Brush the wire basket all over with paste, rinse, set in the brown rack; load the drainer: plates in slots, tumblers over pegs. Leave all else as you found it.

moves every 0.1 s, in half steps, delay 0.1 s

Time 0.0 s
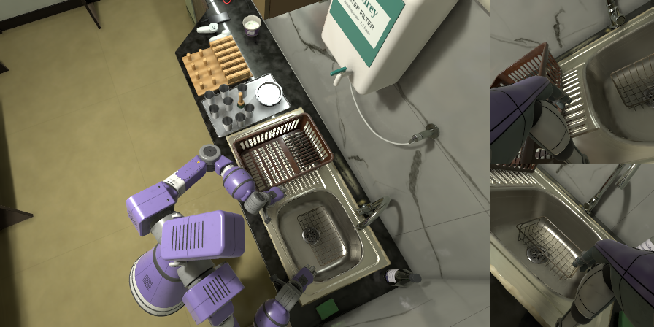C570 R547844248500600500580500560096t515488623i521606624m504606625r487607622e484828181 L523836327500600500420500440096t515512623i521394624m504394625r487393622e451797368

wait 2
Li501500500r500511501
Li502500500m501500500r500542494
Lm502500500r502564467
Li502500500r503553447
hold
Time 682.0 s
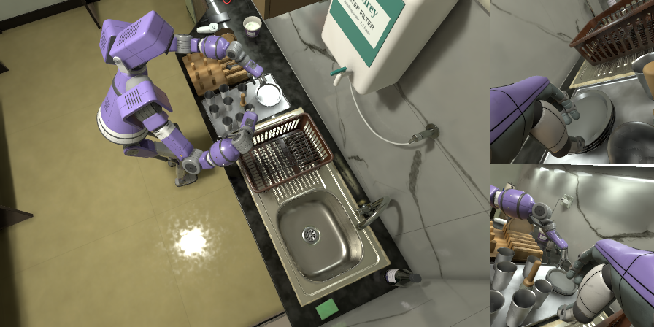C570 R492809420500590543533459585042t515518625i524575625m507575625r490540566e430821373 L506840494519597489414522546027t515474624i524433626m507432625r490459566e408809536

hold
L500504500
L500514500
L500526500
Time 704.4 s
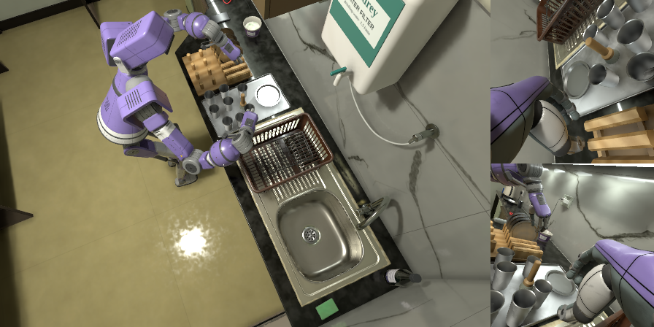C570 R492809420500590543533459585042t515518625i524575625m507575625r490540566e431821372 L480819514516592535425488565027t515474625i523433626m507432625r490459566e400794556

L576552460467488494500
L572554461467486494500
L568556459465486494500
L559558458465488494500
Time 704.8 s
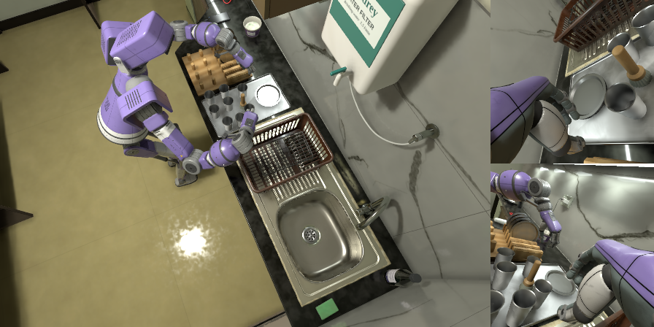C570 R492809420500590543533459585042t515518625i524575625m507575625r490540566e431821372 L495830504516598513419506558027t515474625i523433626m507432625r490459566e405802546

L549560460467488494500
L543558460469488494500
L531544470475490495500
L518528482483494496500
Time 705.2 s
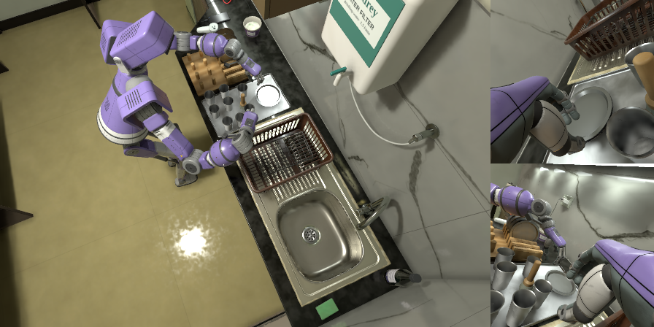C570 R493809420500590543533459585042t515518625i524575625m507575625r490540566e431821372 L504841495518598492415520548027t515474625i523433626m507432625r490459566e407809537

L509514491
hold
L500502500
hold
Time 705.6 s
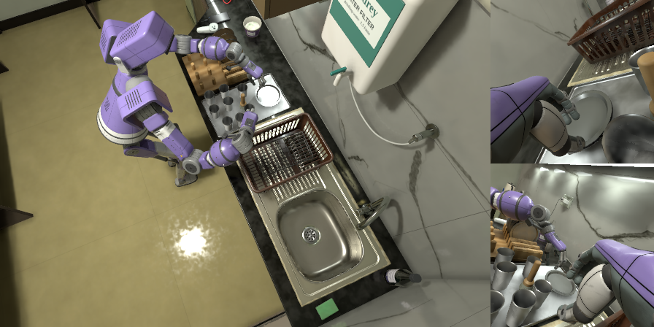C570 R492809420500590543533459585042t515518625i524575625m507575625r490540566e431821372 L506843494520597489414522547027t515474625i523433626m507432625r490459566e407810536

hold
hold
Le501486512
Le505466526
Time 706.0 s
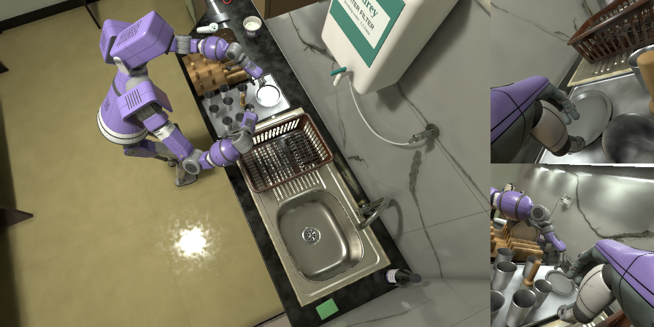C570 R492809420500590543533459585042t515518625i524575625m507575625r490540566e431821372 L505843494520597489415522547027t515474625i523433626m507432625r490459566e407809537

Le506454532
Le508452529
Le509450525
Le511448521
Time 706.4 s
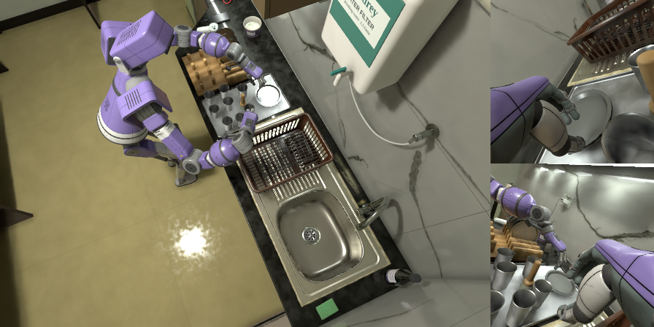C570 R492809420500590543533459585042t515518625i524575625m507575625r490540566e430821373 L505843494520597490414522547027t515474625i523433626m507432625r490459566e409799543

Le510448517
Le512448513
Le513446508
Le513444504
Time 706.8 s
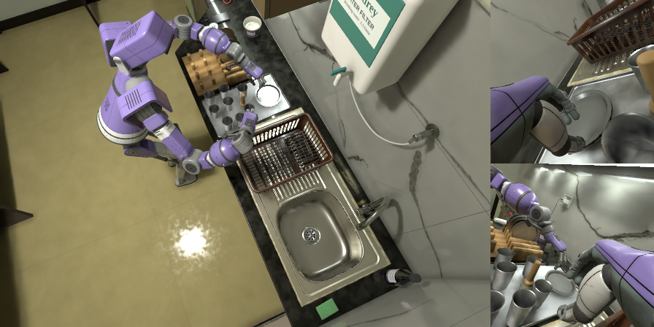C570 R492809420500590543533459585042t515518625i524575625m507575625r490540566e431821373 L505843494520597489414522547027t515474625i523433626m507432625r490459566e412787546

Le514446498
Le513448494
Le509462493
L500500500500500500500
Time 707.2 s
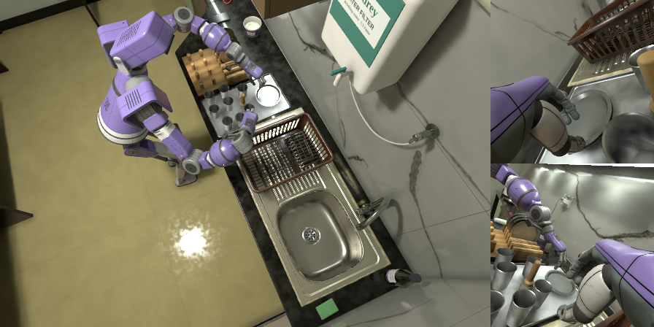C570 R492809420500590543533459585042t515518625i524575625m507575625r490540566e431821372 L505843494520597489414522547027t515474625i523433626m507432625r490459566e414777545

hold
hold
hold
L500508498
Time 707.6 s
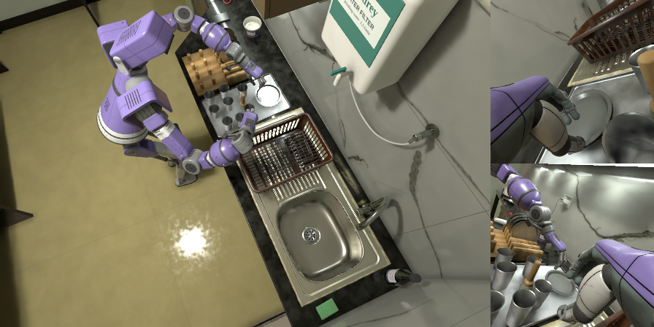C570 R492809420500590543533459585042t515518625i524575625m507575625r490540566e430821373 L506843494520597489414522547027t515474625i523433626m507432625r490459566e414777545

L500520498
L500534500
L500542502
L500538500
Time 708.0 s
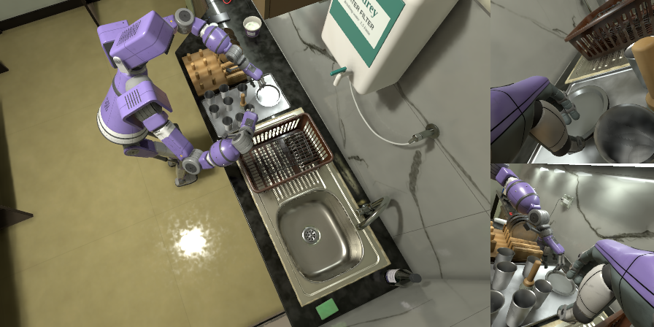C570 R492809420500590543533459585042t515518625i524575625m507575625r490540566e430821373 L505849494520597489414522547027t515474625i523433626m507432625r490459566e414781543

L500528500
L500518500
L500510500
L500504500
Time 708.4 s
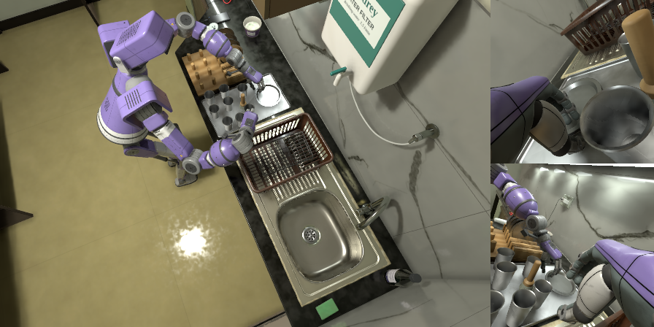C570 R492809420500590543533459585042t515518625i524575625m507575625r490540566e430821373 L505854494520597489414522547027t515474625i523433626m507432625r490459566e415784542

L500502500
hold
hold
Lt500496500i500503500m500502501
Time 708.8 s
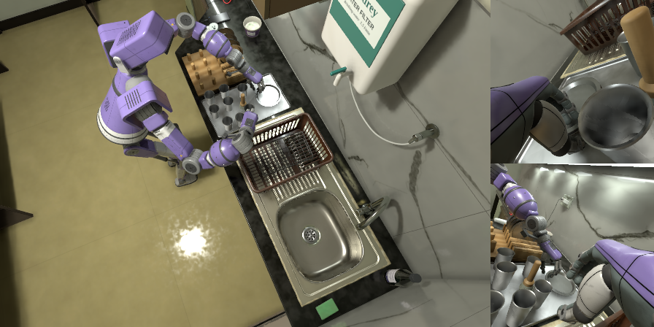C570 R492809420500590543533459585042t515518625i524575625m507575625r490540566e430821373 L505854494520597489414522547027t515474625i523433626m507432625r490459566e415785542

Lt500494500i500506500m500504501
Lt500494500m500505500
Lt500494500i500506500m500506500
Lt500495500i500506500m500507500
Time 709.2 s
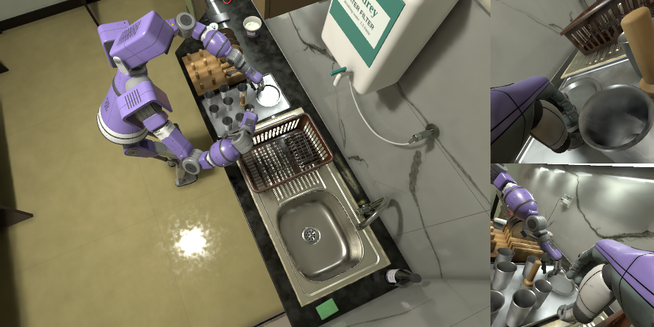C570 R492809420500590543533459585042t515518625i524575625m507575625r490540566e430821373 L506854494520597489415523547016t515468625i523438626m507436626r490459566e415784542

Lt500495500i500506500m500506500
Lt500495499i500503499m500506499
Lt500499499i500501499m500507499
Lm500506499
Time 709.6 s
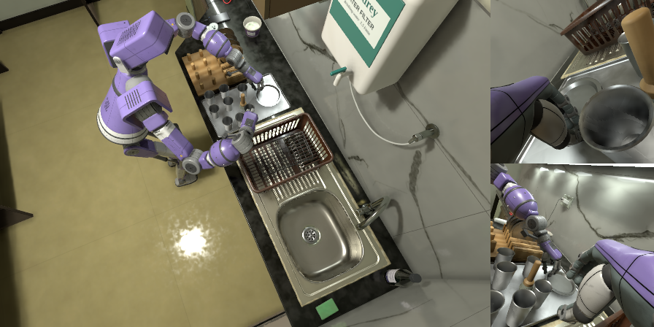C570 R492809420500590543533459585042t515518625i524575625m507575625r490540566e430821373 L506854494520597489415523547008t515465625i524441626m507441626r490459566e415784542

Lt500495499i500504499m499502499
Lt501488497i499507499m499504498r500500498
Lt502483495i499508498m499505497r500500497
Lm500506497
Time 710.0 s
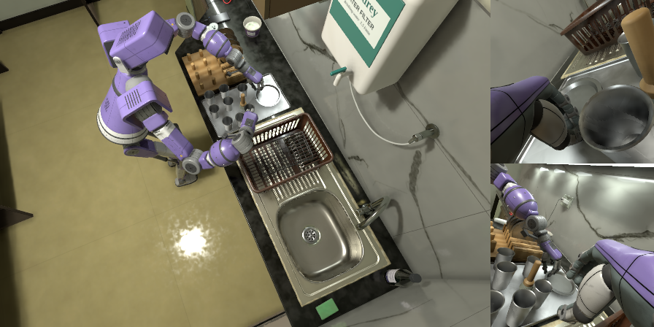C570 R492809420500590543533459585042t515518625i524575625m507575625r490540566e430821373 L505854494520597489415523547006t515464624i524443626m506442626r490459564e415784542

Li498509497m500507497r500500497
Lt501485495r500500497
hold
Lr500499497
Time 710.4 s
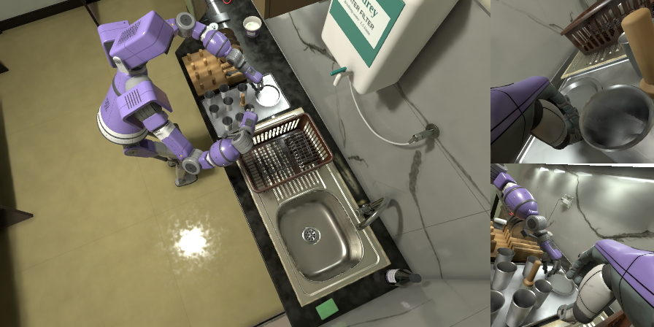C570 R492809420500590543533459585042t515518625i524575625m507575625r490540566e430821373 L505854494520597489414523547005t515463624i524443626m507443625r490459561e415784542

hold
L500502500
L500498500r500499497
L500490500
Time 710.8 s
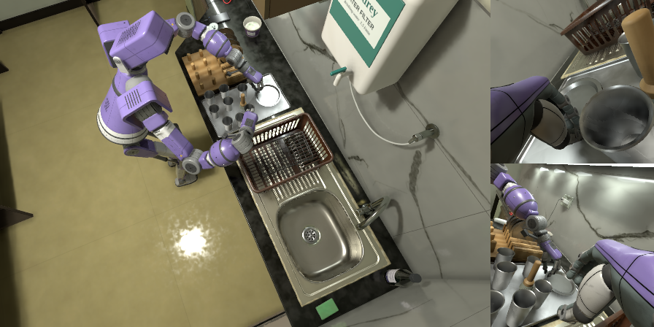C570 R492809420500590543533459585042t515518625i524575625m507575625r490540566e430821373 L505853494520597489414522547005t515463624i524443626m507443625r490458558e415784542

L502476500
L506462497e504472503
L511450493
L517440490
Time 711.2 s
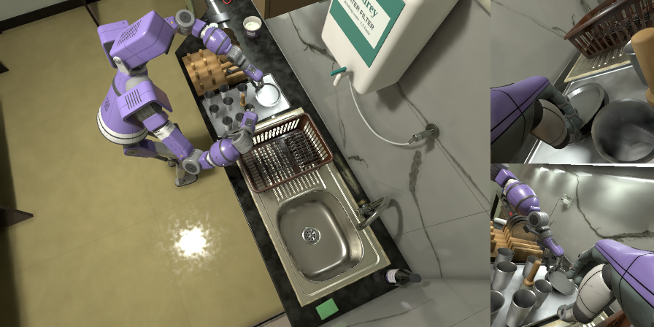C570 R492809420500590543533459585042t515518625i524575625m507575625r490540566e431821372 L507846494520597489414523547003t515462624i523444626m507444625r490458556e415779543

L526430485
L534430482
L538428479t502490496i499508496r500499499
L536426479
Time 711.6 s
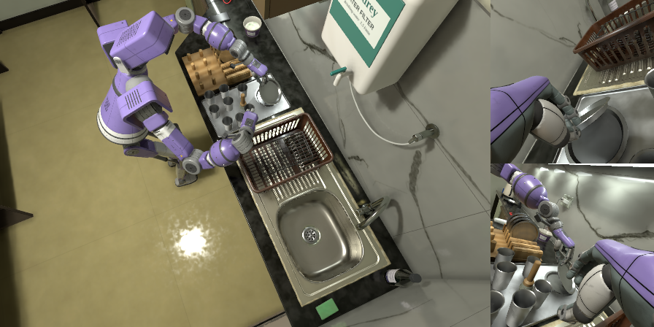C570 R492809420500590543533459585042t515518625i524575625m507575625r490540566e431821372 L513831490520597489414522547000t515459623i523445625m507444625r490457556e418774539

L523424489506500499500e513458476
L504428501512502499500t502490497i498508497m499506497e503446494
L482438518522506499500e490440513
L461450531531508502500e483438524
